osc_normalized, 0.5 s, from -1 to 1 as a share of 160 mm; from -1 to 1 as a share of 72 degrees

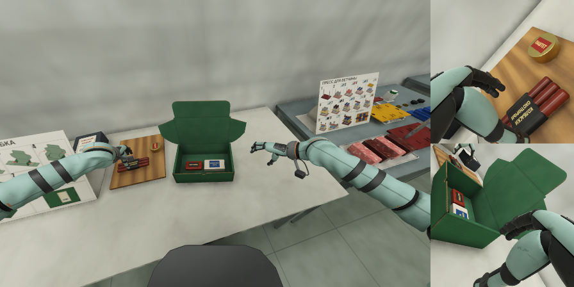R 469 -186 940, 20 28 -94, 54 77 34, 70, tips 12 -3 105, 18 80 106, 3 81 105. L 505 392 875, 6 2 -100, -95 -30 -6, 67, tips 12 0 105, 18 -79 105, 3 -79 105. Base. Head 0 43. Camera 119 0 1409, 67 0 -74, 0 -100 0

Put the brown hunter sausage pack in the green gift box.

[0.000, 0.000, 0.000, 0.000, 0.000, 0.000, -0.75, 0.000, 0.000, 0.000, 0.000, 0.000, 0.000, 0.000, 0.000, 0.000, 0.020, 0.007, -0.221, 0.000, 0.002, 0.014, -0.35, -0.001, -0.039, 0.000, 0.000, 0.057, 0.000, 0.000, 0.046, 0.000, 0.000, 0.000, 0.000, 0.000, 0.000]
